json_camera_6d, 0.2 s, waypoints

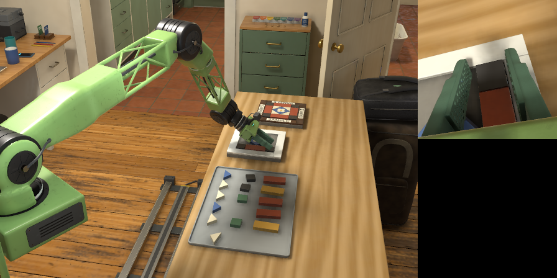R 255 24 2021, 81 57 11, -22 48 -85, 39. Base. Camera 1886, -1 -87 -49
{"arm": {"position": [0.255, 0.024, 2.021], "rotation": [0.539, -0.662, -0.521, -0.224, 0.484, -0.846], "gripper": 0.039}, "base": [0.000, 0.000, 0.000]}

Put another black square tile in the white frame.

{"arm": {"position": [0.242, 0.024, 1.986], "rotation": [0.545, -0.655, -0.523, -0.232, 0.481, -0.845], "gripper": 0.045}, "base": [0.000, 0.000, 0.000]}
